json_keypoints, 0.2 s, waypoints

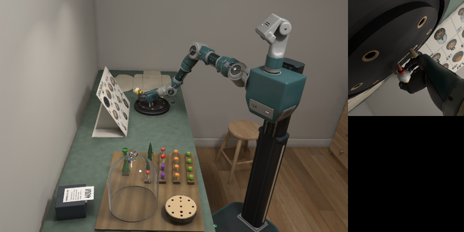R 198 -830 67, 9 -98 -18, 89 16 -44, 34, tips 15 21 124, 21 70 126, 4 70 125, -13 63 121, -28 65 109. Base. Camera 1236 729 965, -57 -67 -49, -78 62 6
{"arm": {"points": [186.4, -712.5, 88.2, 173.9, -834.5, 78.4, 221.5, -825.6, 55.0], "thumb": [15.1, 21.4, 124.3], "index": [20.7, 70.1, 125.7], "middle": [3.7, 70.3, 125.3], "ring": [-12.7, 62.5, 121.5], "little": [-27.9, 65.4, 109.2]}, "base": [0.0, 0.0, 0.000]}

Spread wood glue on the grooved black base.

{"arm": {"points": [180.8, -721.9, 87.4, 175.1, -842.7, 74.4, 209.6, -836.2, 57.6], "thumb": [16.3, 41.3, 119.3], "index": [20.4, 56.6, 122.8], "middle": [4.1, 64.2, 123.5], "ring": [-12.7, 62.3, 121.5], "little": [-27.9, 65.3, 109.2]}, "base": [-0.1, 0.0, 0.000]}
